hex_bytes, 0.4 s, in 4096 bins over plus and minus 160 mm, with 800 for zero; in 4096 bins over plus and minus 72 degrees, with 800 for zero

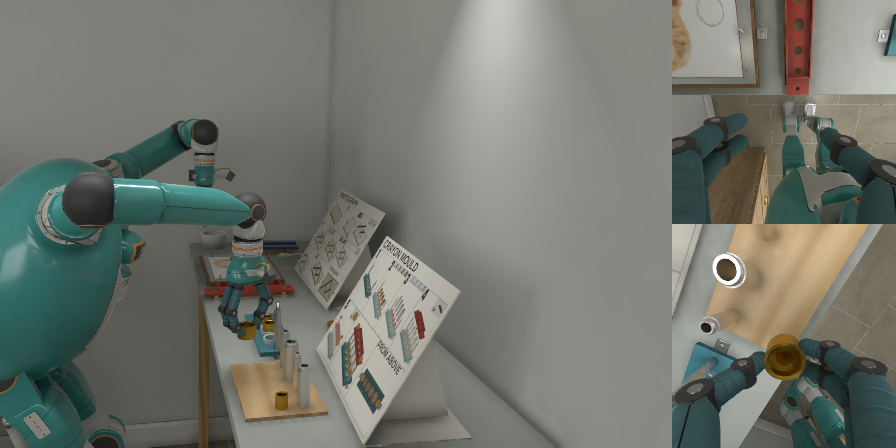R -161 463 1278, 1 100 0, -69 0 -73, 27, tips 0 -23 144, 12 21 146, -12 21 146. L -351 354 1825, 0 100 -1, 21 -1 -98, 70, tips 0 44 146, 12 -43 147, -12 -43 147. Camera 1392, 1 19 98, 100 -4 0

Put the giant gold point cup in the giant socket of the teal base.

48348571E800800800E59800800800800800800800800800800800800800800800724800800800800800800800800800
